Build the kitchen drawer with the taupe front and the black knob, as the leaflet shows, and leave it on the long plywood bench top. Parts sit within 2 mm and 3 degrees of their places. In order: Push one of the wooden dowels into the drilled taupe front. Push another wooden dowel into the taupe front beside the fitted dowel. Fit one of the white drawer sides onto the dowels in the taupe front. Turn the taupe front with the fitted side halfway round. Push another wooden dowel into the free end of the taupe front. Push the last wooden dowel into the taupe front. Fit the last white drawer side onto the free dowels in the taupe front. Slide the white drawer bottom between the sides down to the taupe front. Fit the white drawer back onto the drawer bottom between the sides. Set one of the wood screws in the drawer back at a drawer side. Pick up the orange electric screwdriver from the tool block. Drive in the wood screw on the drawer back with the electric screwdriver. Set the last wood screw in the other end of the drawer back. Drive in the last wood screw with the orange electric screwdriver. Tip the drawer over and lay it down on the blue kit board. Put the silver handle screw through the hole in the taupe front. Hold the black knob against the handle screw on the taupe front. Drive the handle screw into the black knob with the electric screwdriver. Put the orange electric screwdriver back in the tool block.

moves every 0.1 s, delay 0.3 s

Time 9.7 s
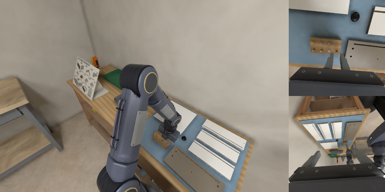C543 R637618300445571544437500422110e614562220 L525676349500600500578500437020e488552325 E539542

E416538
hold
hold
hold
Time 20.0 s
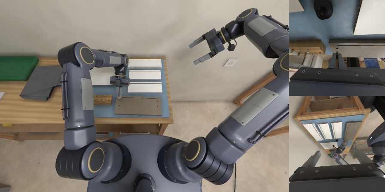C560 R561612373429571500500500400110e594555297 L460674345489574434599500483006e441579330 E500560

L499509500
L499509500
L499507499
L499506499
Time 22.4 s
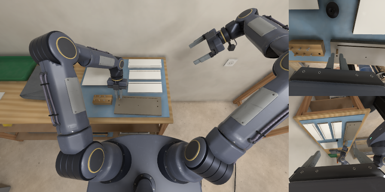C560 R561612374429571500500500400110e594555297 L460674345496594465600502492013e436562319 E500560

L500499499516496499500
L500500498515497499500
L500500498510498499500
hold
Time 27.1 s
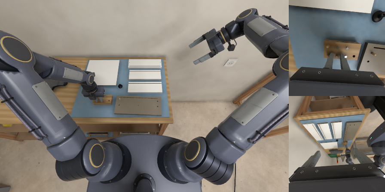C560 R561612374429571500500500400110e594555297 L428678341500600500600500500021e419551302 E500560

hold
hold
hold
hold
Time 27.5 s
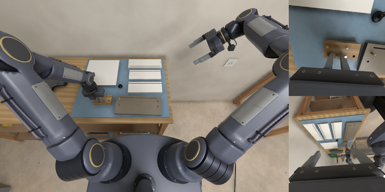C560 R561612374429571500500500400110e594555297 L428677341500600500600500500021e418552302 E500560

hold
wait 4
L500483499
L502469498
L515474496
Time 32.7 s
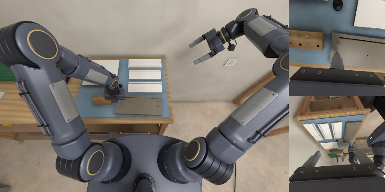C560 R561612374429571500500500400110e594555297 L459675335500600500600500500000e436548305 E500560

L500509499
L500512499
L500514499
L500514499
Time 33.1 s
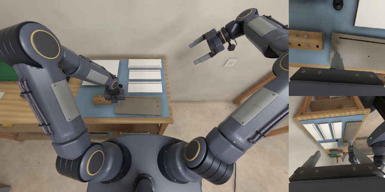C560 R561612374429571500500500400110e594555297 L459676336500600500600500500000e437548306 E500560

hold
hold
L499514498
hold
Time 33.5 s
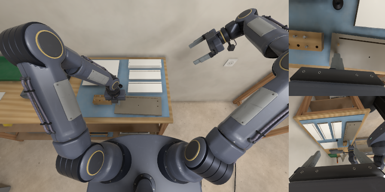C560 R561612374429571500500500400110e594556298 L459677336500600500600500500000e437549308 E500560

R499498498503497500500 L500510499
R498498495507491500500 L499501499
R498498493510486500500 L501491500500498499540
R498498491512484500500 L503481502499495498540
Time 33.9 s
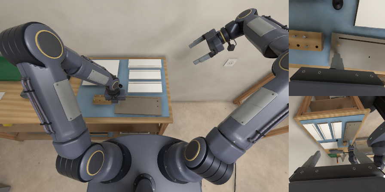C560 R561612374429571500501500400110e594556298 L459677336500600500600500500000e437549308 E500560

R499498490512485500500 L507480504497492496540
R499498490512485500500 L510490508494488494540
R498499491512485500500 L511498510493485493540
R499500492511485500500 L512500511493485493540
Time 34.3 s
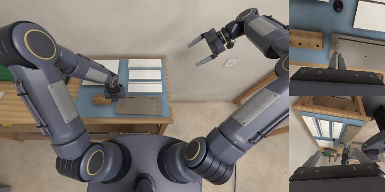C560 R561612371429571496521516403110e595555296 L460672336502600498600498505013e436547304 E500560

R499499491511485500500 L513499511493484493540
R499499491511485500500 L513499511493484493540
R498499492512485500500 L512499511494485493500
R498499492512485500500 L512499511494485493500
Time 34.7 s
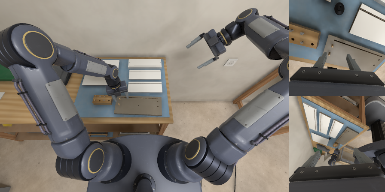C560 R560611368430571493542532415110e596555295 L466671341513599490596490527071e432550306 E500560

R499499491511485500500 L512499512494485493500
R499499491511485500500 L513499512493485493500
R499499492512485500500 L512499512493484493500
R499499492512485500500 L513499512494484492500
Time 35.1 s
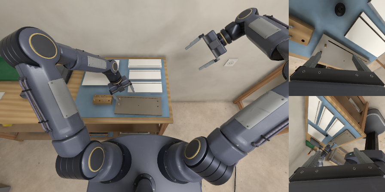C560 R560611364432573490559545433110e597554293 L471671346526595485585485550104e430555311 E500560

R499499491512485500500 L513499513494484492500
R499499492511485500500 L512499512493485493500
R499499492511485500500 L512498512493485493500
R499500492511485499500 L513498513494485493500
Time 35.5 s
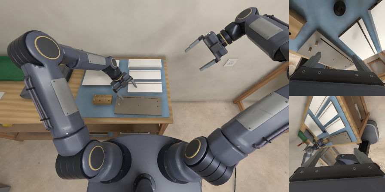C560 R560611361435575488571555457110e597553291 L477670352540590483570482570104e428559314 E500560

R499499491512485500500 L512498513494484493500
R499499492512485500500 L512499513493484493500
R499499492511485500500 L512498513493485493500
R498499492511485500500 L512498513494485493500e493513506
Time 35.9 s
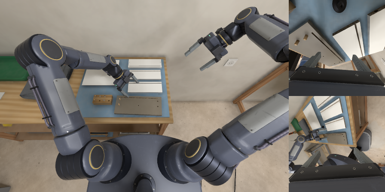C560 R559611358438577486578560484110e598553289 L483670358552584484550484585104e426564318 E500560

R499499492512485500500 L512498514494484493500
R499499492512485500500 L512498513493484493500
R499499492511485500500e504500494 L512498513494485493500
R499499492511485500500 L511499514494485493500
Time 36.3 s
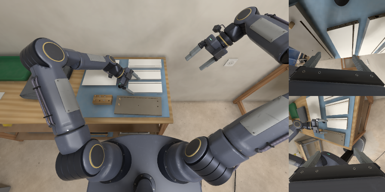C560 R559611355441579486578561512110e598551286 L488669364564576490527490596104e424569320 E500560

R500499492512485500500 L510503511495487494500
R499499492512485500500 L506509506497492496500
R499499492511486500500 L502510502499497498500
R499499493511485500500 L500505501
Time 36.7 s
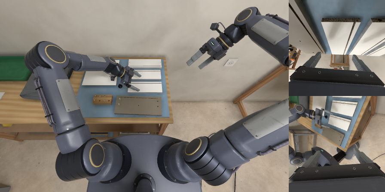C560 R559611352444582487572556540110e599550283 L493669370572569498505498600104e422573322 E500560

R499499493512485500500 L500501499500499500500
R499499492512485500500
R499499492511486500500
R498499493511485500500
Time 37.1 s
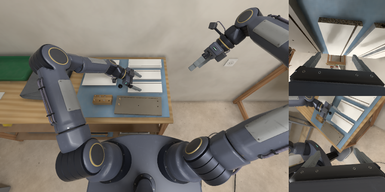C560 R559611350446584489560547564110e599549279 L494672372574567500500500600104e421577324 E500560

R499500493512485500500
R499499492512485500500
R499499492511485500500
R499498493511485500500
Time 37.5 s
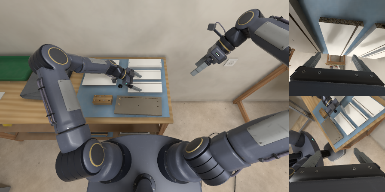C560 R558611347448585492544535583110e599547275 L494672371574567501499500600104e421577324 E500560

R499499493511485500500
R499499492512485500500
R498499492512485500500
R498498493512485500500
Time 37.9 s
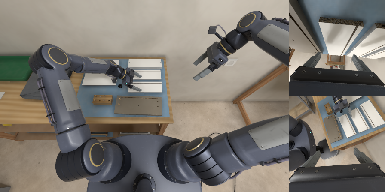C560 R558610344449586495524519595110e598545271 L494672371574567501499500600104e421577324 E500560

R499499494509488500500
R500499496504495500500
hold
hold
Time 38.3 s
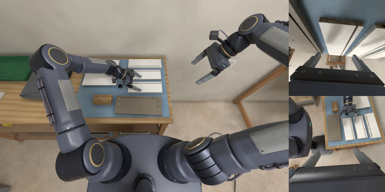C560 R558610342450587499502502600110e596543266 L494672371574567501499500600104e421577324 E500560

L500509500500501500500
L500519500
L500521500
L499517499
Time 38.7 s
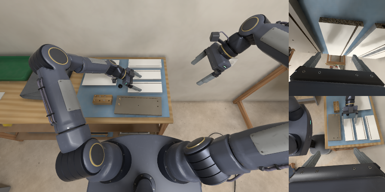C560 R558610341450587499499500600110e595542265 L494673372574567501499500600104e421577324 E500560

L499514499
L500511499
L500506499
L500501499
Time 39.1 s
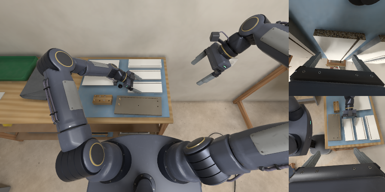C560 R558610341450587499500500600110e595542265 L494681372574567500500500600104e422584327 E500560

hold
L500499499500500500460
L500499499500500500460
L499500499500500500460
hold
L500499499500500500460
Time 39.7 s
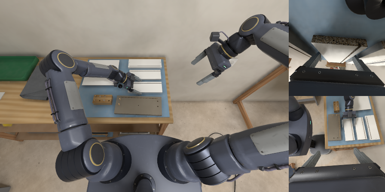C560 R558610341450587499500500600110e595542265 L494684372574567500500500600104e421586328 E500560

L500499499500500500490
L500499499500500500490
L500499499500500500490
hold
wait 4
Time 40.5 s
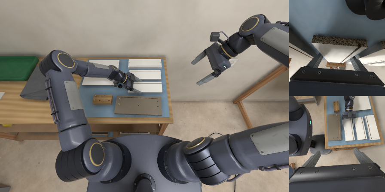C560 R558610341450587499500500600110e595542265 L494684372574567500500500600090e421586328 E500560

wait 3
L499480500
L499463499
L498458496501500503500
L494466494501500507500
L490473491500501512500
L487481488500501517500
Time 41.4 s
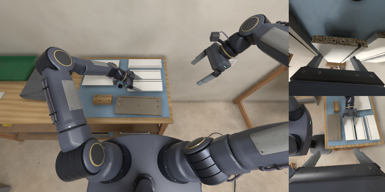C560 R558610341450587499500501600110e595542265 L494676372574567500500500600090e422580325 E500560

L487484487500500518500
L486484487500500519500
L485484487500501519500
L485483487501501519500
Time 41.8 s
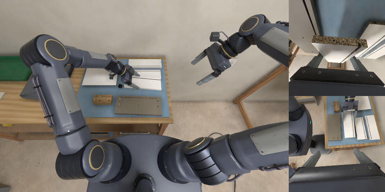C560 R558610341450587499500501600110e595542265 L490665368561579500501500600090e429563318 E500560

L485483487501500518500
L485483487500500519500
L484482487500501519500
L485483486500501519500
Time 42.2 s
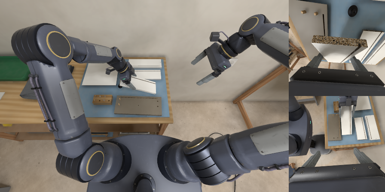C560 R558610341450587499500501600110e595542265 L484658363536593500501499600090e442550309 E500560

L484482486500500519500
R499499499 L484481487500500519500
L484481487500501519500
L485481486500501519500
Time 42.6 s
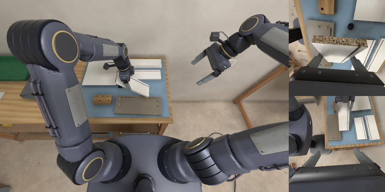C560 R558610341450587499500501600110e595542265 L478651358510600500502499600090e452543300 E500560

L485481486500501519500
L485481487500500519500e516497488
L485480487500500519500e515497489
L484480487501501519500
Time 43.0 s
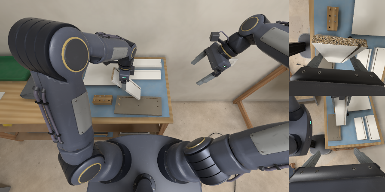C560 R558610341450587499500501600110e595542265 L472643352481598501502500600090e461539292 E500560

L485480486501501519500
L486480487500500518500
L488484489500500516500
L490490491500500513500
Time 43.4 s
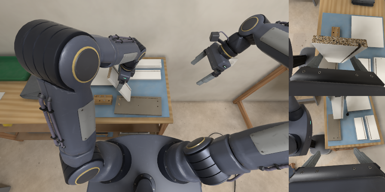C560 R558610341450587499500501600110e595542265 L465635347455589502503500600090e468538287 E500560

L493499494500500507500
L497505497500500503500
L499509498
L499510499
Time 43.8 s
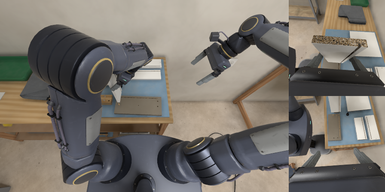C560 R558610341450587499500501600110e595542266 L460629343435576502503500600090e474538283 E500560

L499511499
L499511499
L499510499
L499509499
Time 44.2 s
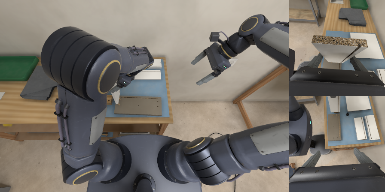C560 R558610341450587499500500600110e595542265 L460632342433574502503500600090e477539284 E500560

L499506499
hold
hold
hold
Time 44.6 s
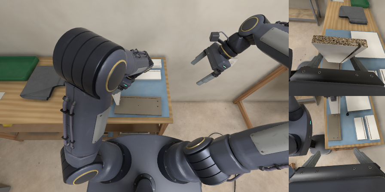C560 R558610341450587499500500600110e595542265 L460637342433574502503501600090e479541286 E500560

hold
hold
L500501498
L501504498
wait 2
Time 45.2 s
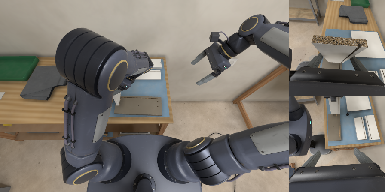C560 R558610341450587499500500600110e595542265 L459638342433574502503501600090e479541287 E500560

L499501499
L499503499
L499504499
L499505499
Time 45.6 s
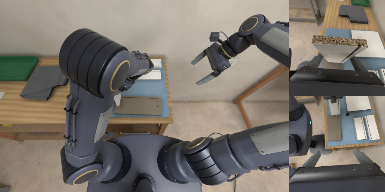C560 R558610341450587499500500600110e595542265 L460639342433574502503501600090e480542287 E500560

L499506499
L499507498
L499510499
L498512499
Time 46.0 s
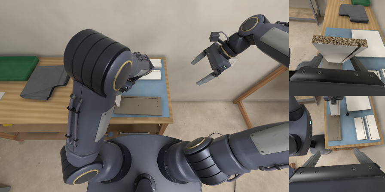C560 R558610341450587499500500600110e595542265 L460641342433574502503501600090e481543288 E500560

L498511499
hold
hold
L499509498500499498500
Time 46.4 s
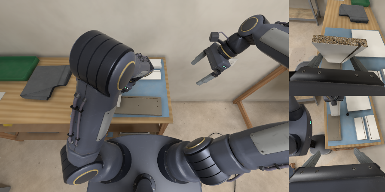C560 R558611342450587499500500600110e595543266 L460643343432573502504501600090e482544290 E500560

L499506498
L499501498
L499499498500499498518
hold
hold
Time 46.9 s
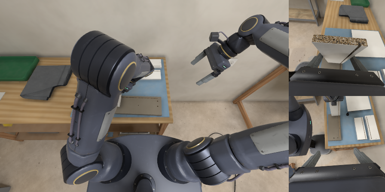C560 R558611342450587499500500600110e595543266 L460643342432573502504500600090e483544289 E500560

hold
L499499499
hold
L502491499
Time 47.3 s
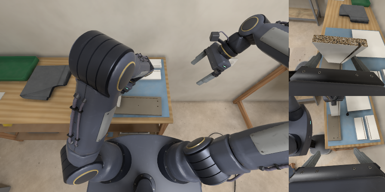C560 R558610341450587499500500600110e595542265 L460642342432573502503500600105e482543289 E500560

L506475499
R487502499500500500496 L509464499
R467507499e503503508 L511461499
R452511499e503505513 L508460499
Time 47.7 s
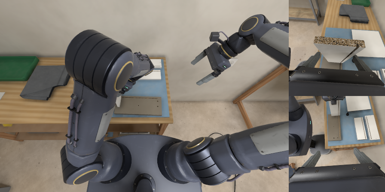C560 R558610341450587499500501600110e595542265 L461640342433574502503501600108e481543288 E500560

R447512499e501505517 L503458499
R447511499501501500500e500505521 L499462498500500498460
R448512499e499506524 L498470498500500495460
R449512499 L497481499500500490460
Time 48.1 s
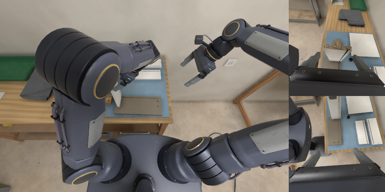C560 R543614341450587499500501600107e596543269 L465622342433574502503500600108e476538281 E500560

R448512500500501500500 L497492499499500486460
R446511500 L497499499499500482460
R447512499 L497502498500500481460
R448512499501501500500 L497502497500500481460
